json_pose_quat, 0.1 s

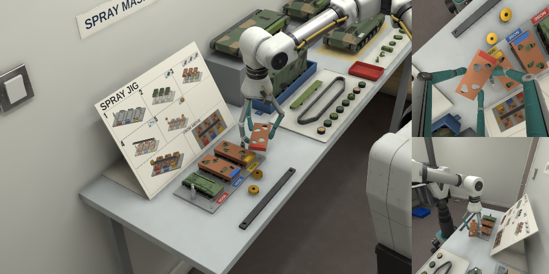R 545 -124 878, 0 0 -100, 84 55 0, 59, tips 0 -41 199, 29 18 199, -28 18 199. Base. Camera -201 721 1745, 60 -52 -61, -69 -72 -5
{"arm": {"position": [0.545, -0.124, 0.878], "rotation": [0.001, 0.475, 0.880, 0.002], "gripper": 0.059, "thumb": [0.000, -0.041, 0.199], "index": [0.029, 0.018, 0.199], "middle": [-0.028, 0.018, 0.199]}, "base": [0.000, 0.000, 0.000]}

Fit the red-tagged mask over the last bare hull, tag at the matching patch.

{"arm": {"position": [0.545, -0.051, 0.889], "rotation": [0.001, 0.304, 0.953, 0.002], "gripper": 0.044, "thumb": [0.000, -0.027, 0.197], "index": [0.026, 0.007, 0.198], "middle": [-0.026, 0.007, 0.198]}}
